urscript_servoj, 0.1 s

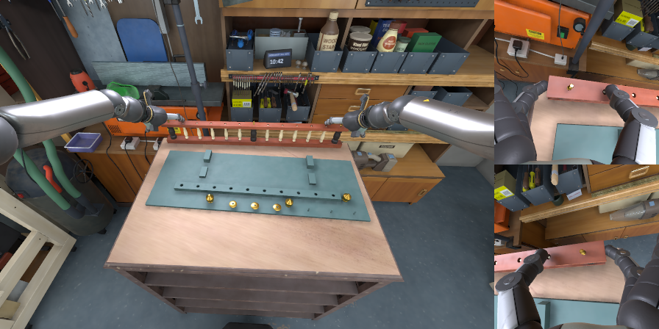R joints 91 38 -117 58 -23 4 -145, 847 -334 116, 69 16 -70, 0 -97 -23, 81, tips 0 -52 145, 23 103 129, 0 47 147, -23 102 129. L joints 92 40 -120 59 -21 5 -144, 840 358 115, 69 -15 -70, 1 -97 23, 81, tips 0 51 145, 23 -103 129, 0 -47 147, -23 -102 129. Torso joints 882. Base. Head 3 48. Camera 137 4 647, 67 3 -74, 5 -100 0
servoj([1.5962, 0.6627, -2.0457, 1.0103, -0.3998, 0.0636, -2.5241]) # right
rq_move(91) # right
set_thumb([0.000, -0.052, 0.145]) # right
set_index([0.023, 0.103, 0.129]) # right
set_middle([0.000, 0.047, 0.147]) # right
set_ring([-0.023, 0.102, 0.129]) # right
servoj([1.6131, 0.6987, -2.0868, 1.0249, -0.3734, 0.0811, -2.5119]) # left
rq_move(91) # left
set_thumb([0.000, 0.051, 0.145]) # left
set_index([0.023, -0.103, 0.129]) # left
set_middle([0.000, -0.047, 0.147]) # left
set_ring([-0.023, -0.102, 0.129]) # left
set_torso([0.882])
set_base([0.000, 0.000, 0.0000])
set_head([0.0502, 0.8320])

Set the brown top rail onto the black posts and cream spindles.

servoj([1.6204, 0.7021, -2.0435, 1.0575, -0.4072, 0.0685, -2.5286]) # right
rq_move(94) # right
set_thumb([0.000, -0.048, 0.145]) # right
set_index([0.023, 0.102, 0.130]) # right
set_middle([0.000, 0.050, 0.147]) # right
servoj([1.6504, 0.7520, -2.0857, 1.0993, -0.3871, 0.0721, -2.5171]) # left
rq_move(104) # left
set_thumb([0.000, 0.041, 0.145]) # left
set_middle([0.000, -0.050, 0.147]) # left
set_ring([-0.023, -0.103, 0.130]) # left
set_base([0.000, 0.000, 0.0002])
